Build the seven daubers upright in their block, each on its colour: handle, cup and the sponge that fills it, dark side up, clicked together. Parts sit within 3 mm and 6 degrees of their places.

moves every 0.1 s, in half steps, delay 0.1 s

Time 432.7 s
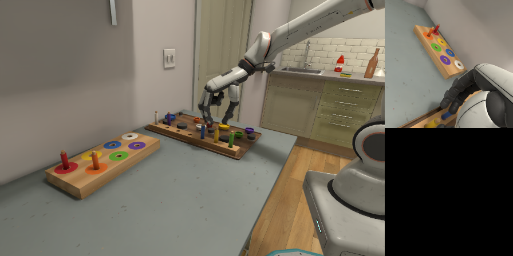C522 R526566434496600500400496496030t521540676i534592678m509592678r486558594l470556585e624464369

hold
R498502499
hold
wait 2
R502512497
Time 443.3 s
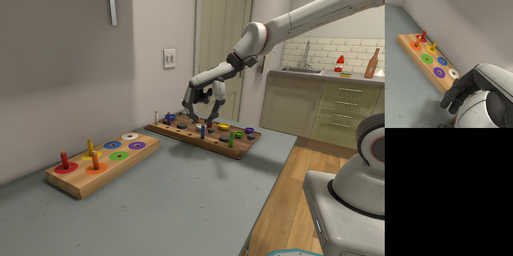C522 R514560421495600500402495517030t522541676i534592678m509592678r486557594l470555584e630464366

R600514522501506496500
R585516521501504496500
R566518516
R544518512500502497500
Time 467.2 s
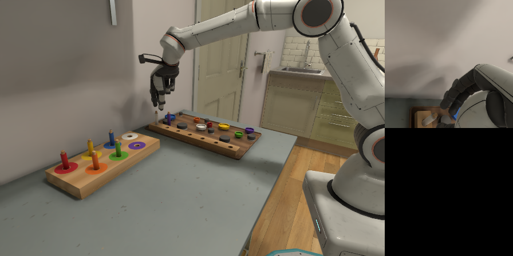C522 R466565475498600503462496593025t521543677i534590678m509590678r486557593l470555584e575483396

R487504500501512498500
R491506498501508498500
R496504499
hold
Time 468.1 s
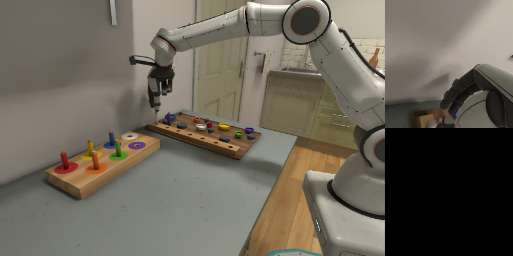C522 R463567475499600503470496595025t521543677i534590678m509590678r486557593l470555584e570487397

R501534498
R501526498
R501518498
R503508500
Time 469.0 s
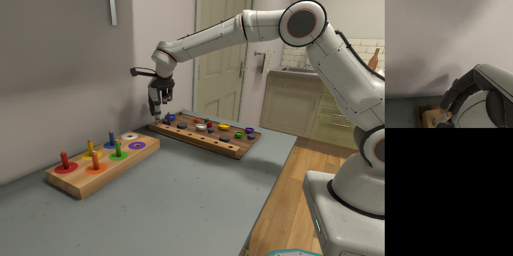C522 R463576475499600503470496595025t521543677i534590678m509590678r486557593l470555584e568488398

Rt500506500i500495500m500494500
Rt500506500i500495500m500494500
R503500500t500505500i500495500m500494500
Rt500506500i500495500m500494500
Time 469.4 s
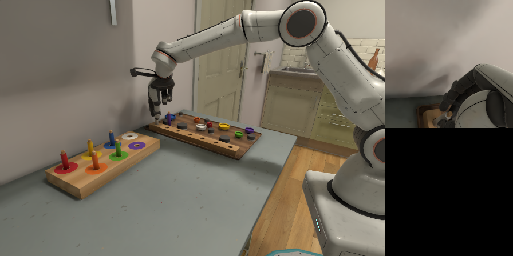C522 R463576475499600503470496595012t522550677i534584678m509583678r486557593l470555584e568488398

Rt500501500i500495500m500494500
Rt500504499i500499500m500499499
Rt500508497i499498499m500498498r500500498l500500498
Rt501514495i499497498m500497497r500500496l500500496
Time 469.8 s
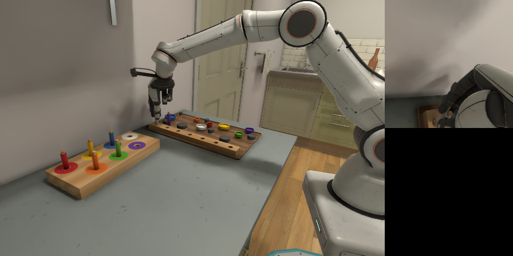C522 R463577475499600503470496595006t522551678i534579679m509578679r486557593l470555584e568488398

Ri499495498m500495497r500500496l501500496
R500494500i499493497m500494497r500500496l501501496
R500478500i498493498r500500496l501501496
R501460496r500501496
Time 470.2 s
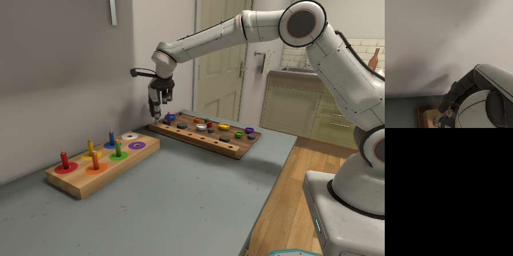C522 R463577475499600503470496595004t522555676i534580678m509580678r486557589l470556580e568489398

R493450479500494500500r500501496l500501497
R482454461500486500500i499494498r500501496l500501497
R473466446500474500500
R470478438500466500500r500501496l500501497
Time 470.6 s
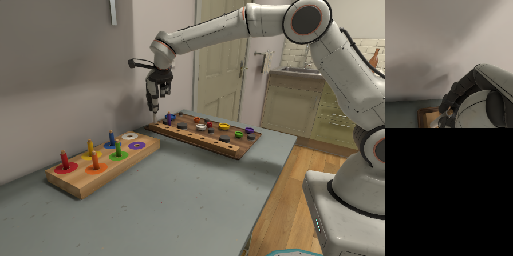C522 R461568471499600503465496594004t522554676i534580678m509579678r486558584l470557576e570486395

R470486438499464502500
R471490439499462502500
R475494445499462502500t501511497r499502499l500501499
R475494445499462502500
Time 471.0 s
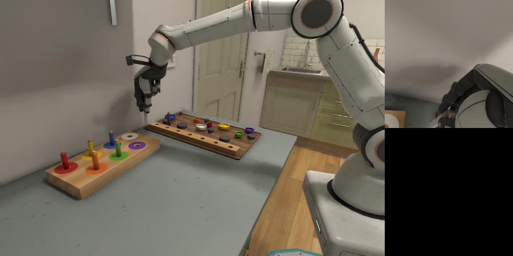C522 R454565458499600503442497581004t522555676i534580678m509579678r486558580l469558573e572483392

R473496443499464502500
R471496442499464502500r500502499
R473498443499468502500
R475500448499476502500
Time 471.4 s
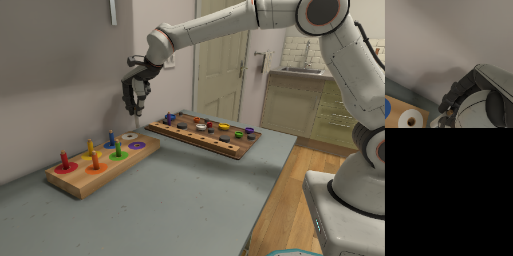C522 R448564445498600503422497562004t522554677i534580678m509579678r486560580l469559572e573482390

R482506461499484502500
R492512478
R499508492497498500500
hold
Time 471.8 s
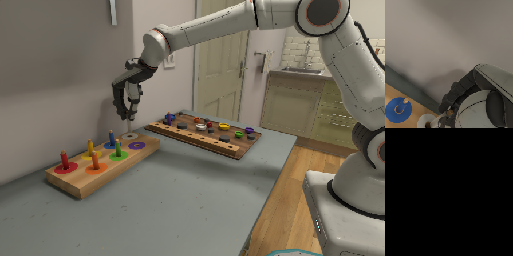C522 R444566436497600503414496551004t522554677i534580678m509579678r486561579l469559572e572482388

R502498501499500502500
hold
hold
R506506499501500506500
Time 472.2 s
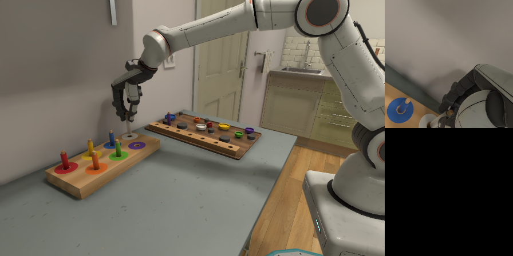C522 R443566436497600502414497551004t522554677i534580678m509579678r486561579l469559572e572483389

R508512499501500508500
R508516499499500507500
R503518500
R503526500
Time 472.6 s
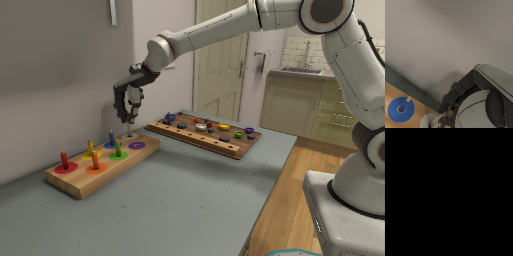C522 R444568436493600502414493551004t522554677i534580678m509579678r486561579l469559572e574481388

R503528500
R503524500
R502520501
R500512500
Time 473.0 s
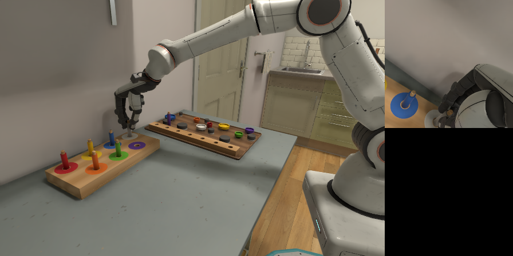C522 R444574436493600502414493551004t522554677i534580678m509579678r486561579l469559572e573482389

R501506498
R503502500
hold
hold
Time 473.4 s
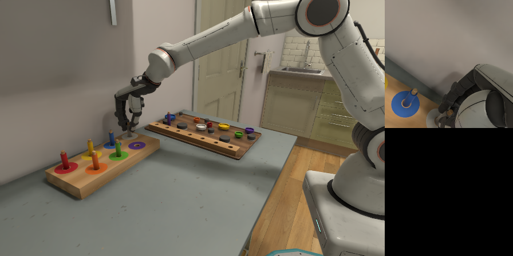C522 R444576436493600502414493551004t522554677i534580678m509579678r486561579l469559572e572482389

hold
R503500500t501505499i499497499m500497499
Rt500501500i500499500m500499500
R501498498t500499500i500501500m500501500
R500498500t500499500i500502500m500502500
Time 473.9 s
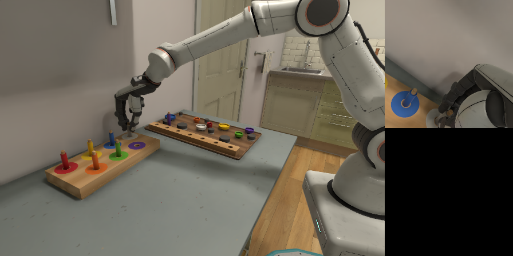C522 R444576436493600502414493551005t522554677i534580678m509580678r486561579l469559572e572482389

R499500502t500498500i500503500m500503500
R498500503t500497500i500503500m500503500
R498498503t500491500i500508500m500509500r500498505l501498504
R499496504t500488500i500509500m500510500
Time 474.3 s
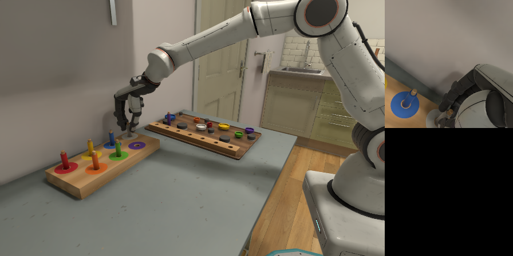C522 R443576436493600502414493551010t522551677i534583678m509583678r486561579l469559572e572483389

R507488511501500496500t500491500r500497510l501497508
R516478518501500493500m500503500r500499506l500499505
R533470536499500494500t500500499r500500505l500500505
R551470552r500500503l501500502
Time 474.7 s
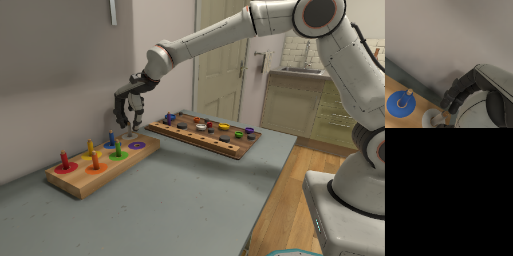C522 R444574439496600502414495551030t522540677i534592678m509592678r486558589l469556580e572483390

R562474564r500500503l501500502
R566476569l501500502
R567480570r500499502l500500502
R566482569
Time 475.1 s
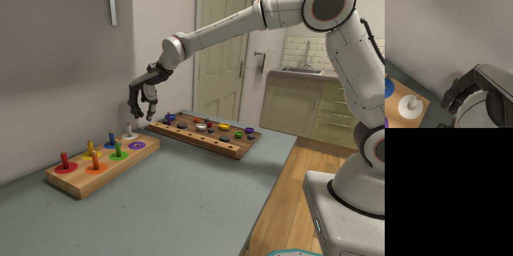C522 R456569452496600502414496551030t522541676i534592678m509592678r486558592l470556583e579479393

R564486568l500499501
R561490565r500500501l501499501
R553492556
R542496543
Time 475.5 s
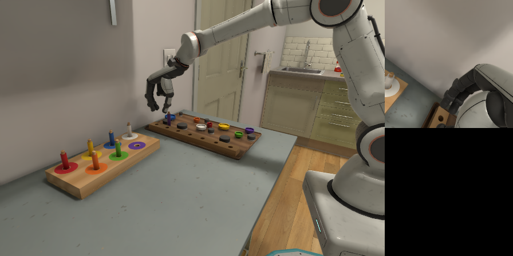C522 R470566467496600502414496551030t522541676i534592678m509592678r486557593l469555584e585477396

R529502528
R519504518
R509502507
hold
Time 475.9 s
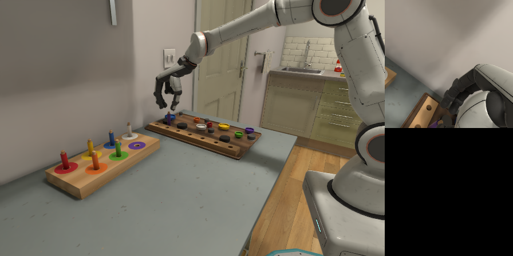C522 R476566474496600501414496551030t522541676i534592678m509592678r486557594l470555585e588476398

hold
R502514497t500501501i499498500m500498500
R502528497t500501500i499497500m500499500r500500499
R501538498t500506499i499495499m500497499r500500497l500501497
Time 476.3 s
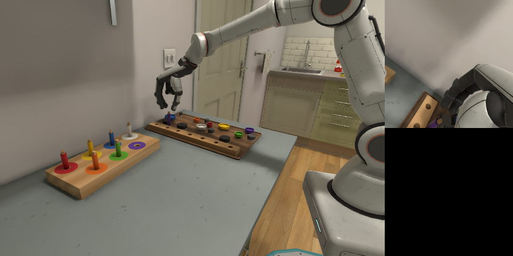C522 R477567474497600502414496551029t522541676i534592678m509592678r486557594l470555585e588476399

R501534498t500501500i500499500m500499500r499500500l500501500
R503528500r500500501l500500501
R503518500
hold
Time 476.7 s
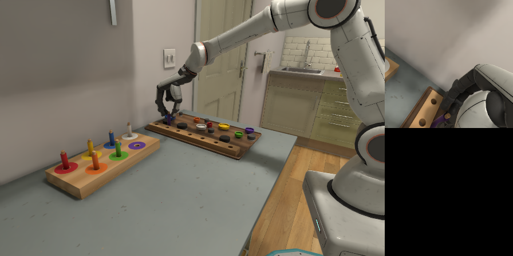C522 R477575474497600501414497551024t522543676i533589678m509590678r486557593l470556584e586478400

R501500498
hold
hold
R501500498t500505500i500494500m500495500
R501502498
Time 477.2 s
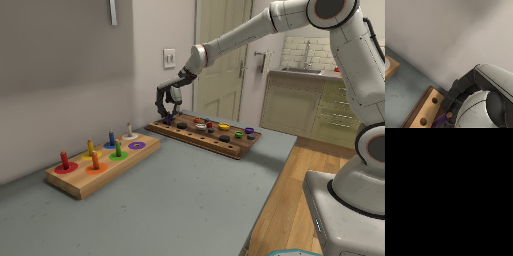C522 R477576474497600502414496551025t522543677i533589678m509590678r486557594l470555585e586478400

Rt500505500i500494500m500495500
Rt500504500i500494500m500495500
Rt500504500i500494500m500495500
Rt500504500i500493499m500495500
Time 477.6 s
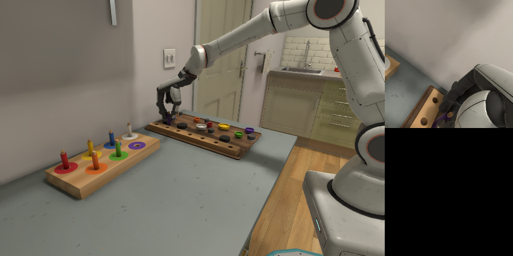C522 R477577474497600502414496551011t522549677i534581679m509583678r486557594l470555585e586478400

R503498500t500504500i500493499m500495500
Rt499500500i500498500m500498500
Rt500505498i499498499m500499499r500500499l500500499
Rt501510497i499497499m499497498r500500496l501500496
